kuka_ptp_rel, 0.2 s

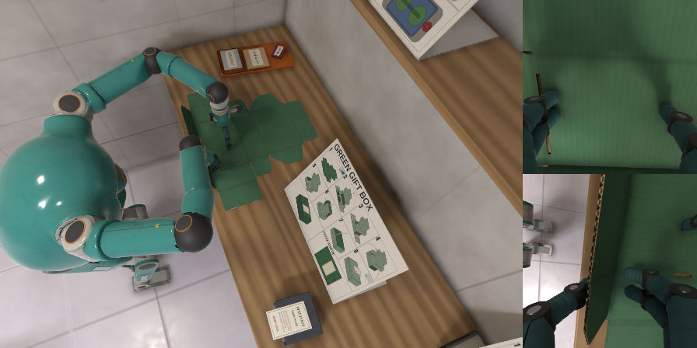R joints 138 58 -98 119 101 -63 75, 449 -34 896, 14 17 -98, 96 20 17, 32, tips 0 -25 145, 12 24 147, -12 24 147. L joints 109 53 -66 90 -90 95 -30, 560 123 868, 2 0 -100, -1 -100 0, 113, tips 0 66 146, 12 -64 147, -12 -65 147. Torso joints 365. Base. Camera 399 -648 1979, 19 44 -88, 94 -35 3

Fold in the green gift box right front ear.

R: PTP_REL {A1 -0.56, A2 0.67, A3 -0.10, A4 -0.09, A5 0.08, A6 -0.10, A7 -1.46}
R: GRIP(33.0)
L: GRIP(98.3)
